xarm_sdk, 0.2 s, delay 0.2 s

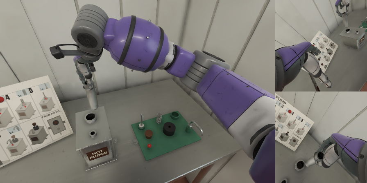R 534 -58 1155, 0 0 -100, 99 16 0, 26, tips 15 25 124, 24 65 125, 6 67 125, -10 42 56. L 392 332 1199, 0 0 -100, -90 44 0, 96, tips 15 12 123, 21 -106 124, 4 -106 125, -13 -107 122. Base. Head -27 38. Camera 109 -38 1422, 70 -35 -62, -45 -89 0
right.set_servo_cartesian([534.1, -57.9, 1154.6, 180.0, -0.2, 99.0])
right.set_gripper_position(227)
right.move_thumb(15.1, 24.9, 124.2)
right.move_index(24.4, 64.5, 125.4)
right.move_middle(5.9, 66.5, 125.1)
right.move_ring(-10.1, 42.4, 55.6)
left.set_servo_cartesian([392.1, 332.1, 1199.0, 179.9, 0.2, -116.1])
left.set_gripper_position(850)
left.move_thumb(15.1, 12.0, 123.1)
left.move_index(21.1, -105.7, 124.2)
left.move_middle(4.0, -106.2, 125.3)
left.move_ring(-12.5, -106.9, 121.5)
base.move(0.0, 0.0, 0.0)
head.move(-26.7, 38.4)

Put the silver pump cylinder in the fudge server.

right.set_servo_cartesian([511.3, -30.3, 1148.2, 180.0, -0.1, 99.8])
right.set_gripper_position(97)
right.move_thumb(17.4, 46.6, 118.2)
right.move_index(21.9, 53.5, 122.5)
right.move_middle(5.4, 57.1, 122.0)
right.move_ring(-10.0, 42.5, 55.5)
left.set_servo_cartesian([392.0, 332.0, 1199.0, 179.9, 0.1, -116.1])
base.move(-0.3, -0.2, 0.0)
